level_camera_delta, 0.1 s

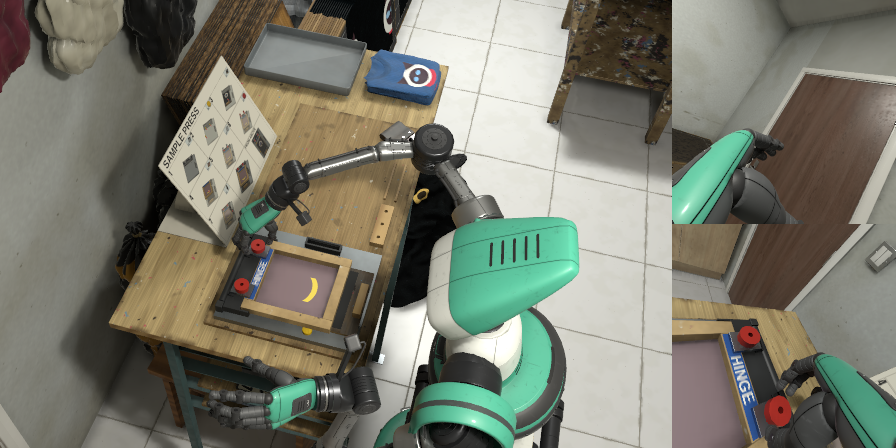R -138 1547 1162, -1 100 3, -92 0 -40, 43, tips 15 18 124, 24 76 125, 6 76 125, -10 40 66, -21 39 60. L -128 1183 608, -92 9 38, 38 44 82, 96, tips 15 12 123, 21 -106 124, 4 -106 125, -13 -107 122, -28 -104 102. Base. Camera 1640, 3 78 62, 100 -4 0

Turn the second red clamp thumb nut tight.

R501502501499451498499t500501500i500499500m500498500r500500499l500500500 L500500500 B500500500
